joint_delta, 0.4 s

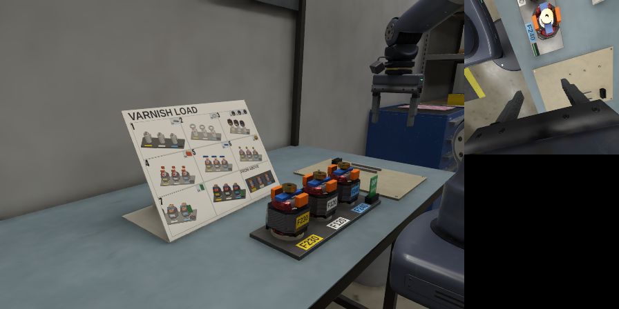R joints 39 7 103 0 70 50, 309 -203 214, 0 1 -100, 100 1 0, 79. Torso joints 528. Base. Camera 8 691 331, 70 -67 -25, -70 -72 0

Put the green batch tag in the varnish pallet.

R501500497498503500501 B500500500
